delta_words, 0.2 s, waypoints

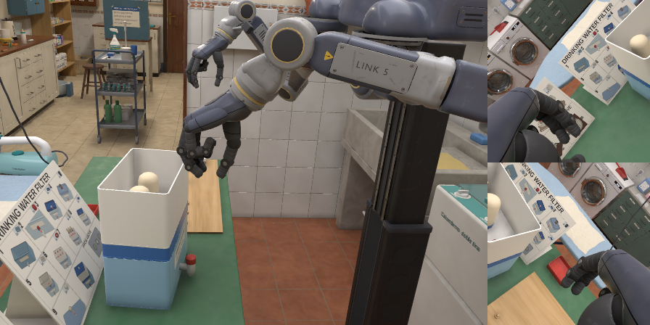R -97 266 1304, 0 100 0, -90 0 -43, 53, tips 15 13 124, 24 81 126, 7 81 125, -10 40 66, -21 39 59. L -37 270 647, 0 100 1, 97 0 -25, 20, tips 15 -30 124, 24 -65 126, 6 -65 126, -10 -40 66, -21 -39 59. Base. Camera 740, 2 37 93, 100 -6 0

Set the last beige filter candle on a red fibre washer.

R up 1 tipaway 0 close 1t500500500i501500500m500500500r500500500l500500500 L right 1 open 1t500500500i500500500m500500500l500500500 B500499500
